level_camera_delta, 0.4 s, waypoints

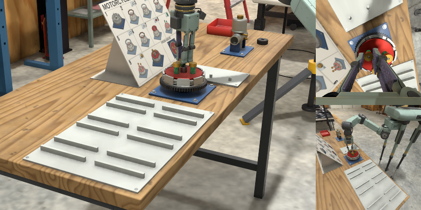R 93 522 1601, 1 100 0, 63 0 -78, 23. Base. Camera 626, 1 40 92, 100 -2 0

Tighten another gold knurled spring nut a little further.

R499500499499499501515 B500500500
